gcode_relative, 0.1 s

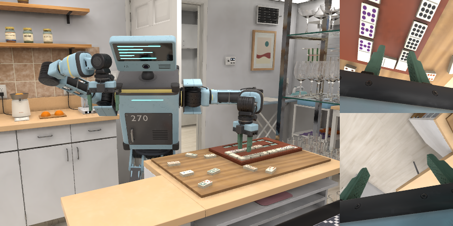R 396 -172 263, 0 0 -100, 0 100 0, 110. L 374 473 68, 0 1 -100, 82 57 0, 43. Base. Camera 1624 154 470, -98 -2 -18, -2 100 -1

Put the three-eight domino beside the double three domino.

T2 G91 G1 X22.6 Y-17.3 Z0.5 A-0.1 B-0.1 C0.7 S42.8
